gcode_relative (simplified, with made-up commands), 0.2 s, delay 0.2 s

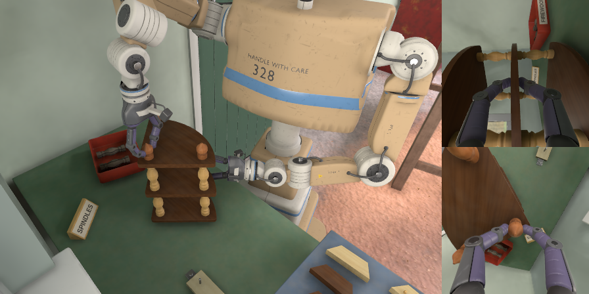R 436 -229 290, 0 1 -100, 100 -7 0, 20, tips 0 -18 145, 0 18 146. L 304 -179 137, 36 -93 1, 0 0 -100, 5, tips 0 11 145, 0 -11 145. Base. Camera 870 202 802, -67 -35 -66, -46 89 0

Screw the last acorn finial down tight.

T1 G91 G1 X0.0 Y0.0 Z0.0 A0.0 B0.0 C0.0 S26.4
T1 M100 (thumb) 0.0 -8.5 1.9
T1 M100 (index) 0.0 10.1 2.7
T2 G91 G1 X0.0 Y0.0 Z0.0 A0.0 B0.0 C0.0 S0.0
